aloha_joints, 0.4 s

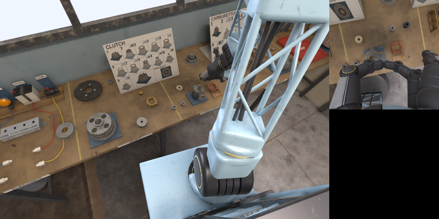R joints 12 15 -20 137 62 16 7, 529 -227 172, 38 -4 -92, -11 -99 0, 0, tips 0 -12 158, 30 106 171, 0 8 160, -30 105 171. Torso joints 497. Camera 6 184 834, 51 -15 -85, -28 -96 0
[0.217, 0.256, -0.345, 2.398, 1.087, 0.277, 0.119, 0.00, 0.000, -0.012, 0.158, 0.030, 0.106, 0.171, 0.000, 0.008, 0.160, -0.030, 0.105, 0.171, 0.497]

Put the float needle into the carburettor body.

[0.404, 0.248, -0.207, 2.452, 1.531, 0.345, -0.499, 0.00, 0.000, -0.009, 0.156, 0.030, 0.106, 0.171, 0.000, 0.004, 0.157, -0.030, 0.105, 0.171, 0.497]
